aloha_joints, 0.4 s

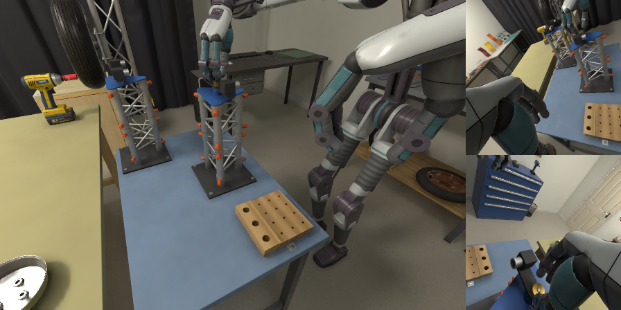R joints 80 54 -70 122 65 -62 23, 604 -94 1101, 4 2 -100, 71 70 4, 28, tips 22 33 153, 34 82 154, 9 82 154. L joints 40 77 -20 117 92 -66 -15, 562 380 1135, 0 0 -100, -70 71 0, 48, tips 21 -24 153, 34 -92 155, 10 -93 155. Torso joints 545. Base. Camera 797 528 1283, -29 -75 -60, -93 36 -1
[0.690, 1.341, -0.350, 2.042, 1.611, -1.156, -0.259, 0.41, 0.021, -0.024, 0.153, 0.034, -0.092, 0.155, 0.010, -0.093, 0.155, 1.405, 0.940, -1.215, 2.138, 1.136, -1.089, 0.409, 0.24, 0.022, 0.033, 0.153, 0.034, 0.082, 0.154, 0.009, 0.082, 0.154, 0.545, 0.000, 0.000, 0.000]

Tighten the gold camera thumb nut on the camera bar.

[0.690, 1.340, -0.351, 2.041, 1.611, -1.157, -0.260, 0.41, 0.021, -0.024, 0.153, 0.034, -0.092, 0.155, 0.010, -0.093, 0.155, 1.411, 0.898, -1.188, 1.939, 1.671, -1.095, -0.456, 0.24, 0.022, 0.033, 0.153, 0.034, 0.082, 0.154, 0.009, 0.082, 0.154, 0.545, 0.000, 0.000, 0.000]
